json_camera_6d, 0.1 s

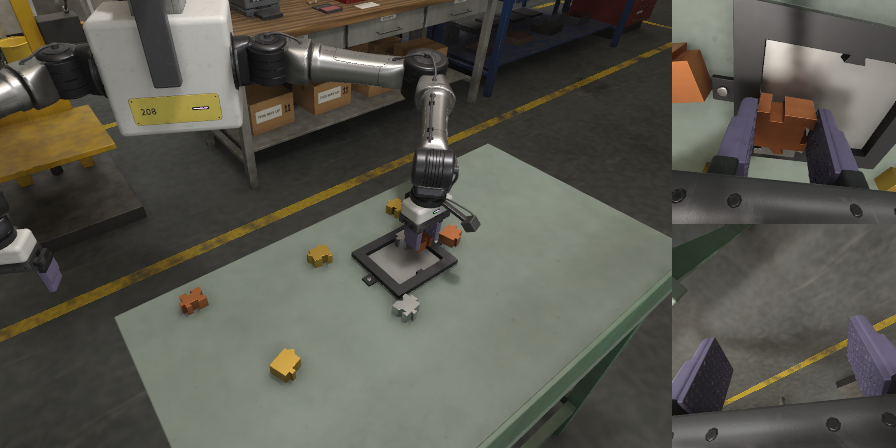R -555 105 787, 0 76 65, -99 10 -12, 94. L 182 27 947, 0 76 65, -81 38 -44, 41. Base. Camera 690, 0 -76 -65
{"right": {"position": [-0.555, 0.105, 0.787], "rotation": [0.156, 0.643, -0.750, -0.988, 0.102, -0.118], "gripper": 0.094}, "left": {"position": [0.182, 0.027, 0.947], "rotation": [0.584, 0.527, -0.617, -0.812, 0.383, -0.442], "gripper": 0.041}, "base": [0.000, 0.000, 0.000]}

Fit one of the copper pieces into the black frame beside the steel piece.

{"right": {"position": [-0.555, 0.105, 0.787], "rotation": [0.156, 0.642, -0.750, -0.988, 0.102, -0.118], "gripper": 0.094}, "left": {"position": [0.182, 0.029, 0.949], "rotation": [0.585, 0.527, -0.617, -0.811, 0.383, -0.442], "gripper": 0.001}, "base": [0.000, 0.000, 0.000]}
